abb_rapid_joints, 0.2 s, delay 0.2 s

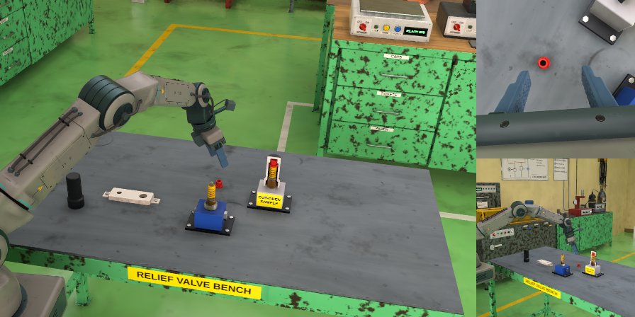R joints 39 55 17 60 -31 50 -138, 671 -415 121, 19 -31 -93, -84 -54 1, 62. Torso joints 549. Camera -742 -532 955, 86 4 -51, 7 -100 5
MoveAbsJ [39.4,55.2,16.7,60.2,-30.6,49.7,-138.0], vmax, fine, tool0;
g_MoveTo 61.8;
Set_torso [548.6];

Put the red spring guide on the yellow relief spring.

MoveAbsJ [36.8,64.1,15.9,52.6,-32.0,47.7,-138.2], vmax, fine, tool0;
